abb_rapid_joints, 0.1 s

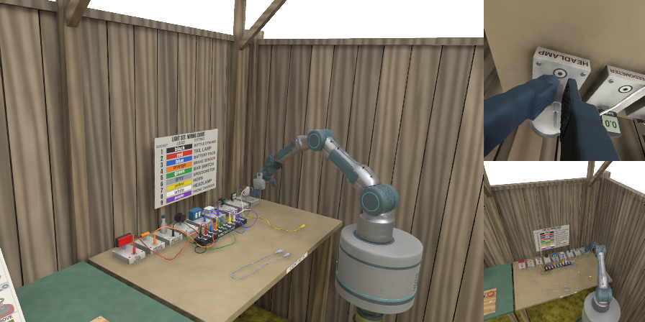R joints 24 55 70 23 30 -35, 778 -275 908, 48 1 -88, 9 99 6, 9. Torso joints 188. Base. Camera -178 1619 1619, 47 -85 -23, -87 -49 5
MoveAbsJ [23.7,55.1,70.3,23.2,30.2,-35.4], vmax, fine, tool0;
g_MoveTo 9.3;
Set_torso [188.3];
Set_base [0.0,0.0,0.0];

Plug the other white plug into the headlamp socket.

MoveAbsJ [23.7,55.5,70.1,23.3,30.1,-35.6], vmax, fine, tool0;
g_MoveTo 5.4;
